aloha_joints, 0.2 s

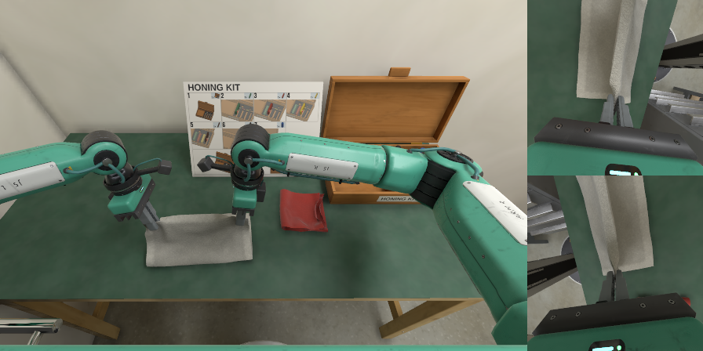R joints 70 16 -82 104 -97 89 -5, 454 58 909, -18 16 -97, 98 3 -17, 4. L joints 75 64 -89 120 -87 80 -33, 444 270 905, -18 -18 -97, -98 -3 19, 7. Torso joints 646. Base. Head 0 48. Camera 134 2 1434, 66 0 -75, 0 -100 0
[1.317, 1.119, -1.546, 2.092, -1.519, 1.400, -0.575, 0.06, 1.222, 0.279, -1.425, 1.814, -1.700, 1.546, -0.084, 0.04, 0.646, 0.000, 0.000, 0.000, 0.000, 0.846]

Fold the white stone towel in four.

[1.278, 1.038, -1.561, 1.935, -1.491, 1.409, -0.652, 0.07, 1.189, 0.256, -1.433, 1.660, -1.668, 1.528, -0.208, 0.00, 0.646, 0.000, 0.000, 0.000, 0.000, 0.846]
